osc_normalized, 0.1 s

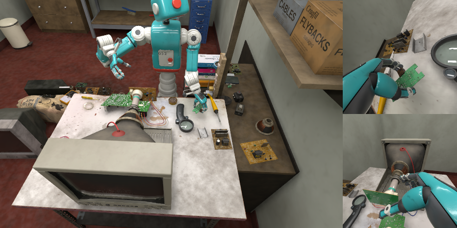R 390 -155 287, 16 79 -60, 98 -19 1, 63, tips 10 -8 81, 14 69 82, 3 70 83, -8 70 80, -19 69 68. L 390 192 59, 11 -7 -99, -57 -82 0, 41, tips 10 -5 82, 16 -57 83, 4 -57 82, -7 -27 42, -14 -26 38. Camera 1073 76 801, -65 -3 -76, -5 100 1

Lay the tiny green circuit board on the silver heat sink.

[0.000, 0.000, 0.000, 0.000, 0.000, 0.000, -1.00, 0.000, 0.000, 0.000, 0.000, 0.000, 0.000, 0.000, 0.000, 0.000, 0.000, 0.000, 0.000, 0.000, 0.000, 0.000, 0.106, 0.015, -0.007, 0.001, 0.003, -0.106, 0.16, 0.000, 0.000, 0.000, 0.000, 0.000, 0.000, 0.000, 0.000, 0.000, 0.000, 0.000, 0.000, 0.000, 0.000, 0.000]
